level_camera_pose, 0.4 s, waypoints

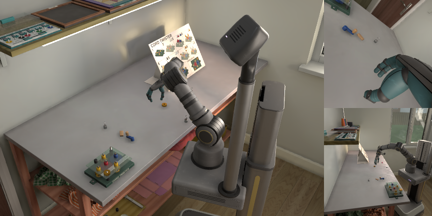R -26 1004 1549, 0 100 0, -98 0 -20, 42, tips 13 12 105, 20 67 105, 5 67 105. Base. Camera 1110, 0 57 82, 100 0 0
R493751637500600500402500480042t500500500i500500500m500500500 B500500500

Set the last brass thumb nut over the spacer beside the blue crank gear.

R503760660500600501400500494042t499500500
